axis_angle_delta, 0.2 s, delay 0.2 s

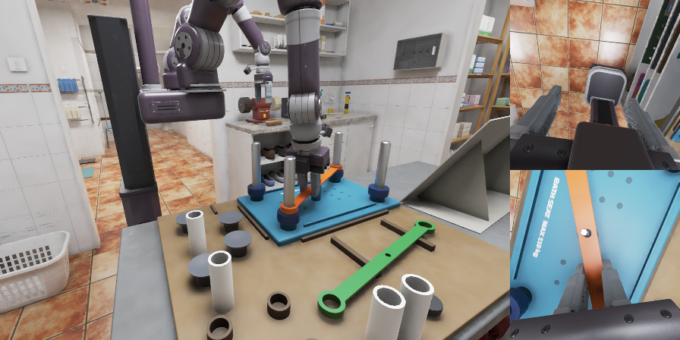R 269 -415 933, 23 13 -97, 49 -87 0, 23. L 439 180 1137, 0 0 -100, 0 -100 0, 94. Base. Camera -108 -884 1192, 40 86 -32, 90 -43 -2

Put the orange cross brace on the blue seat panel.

right position: 0.1 0.0 -0.6; gripper: 0.0
left position: 0.0 0.0 0.0; rotation: -0.46 -0.89 0.01 0.1
base: 0.0 0.0 0.0
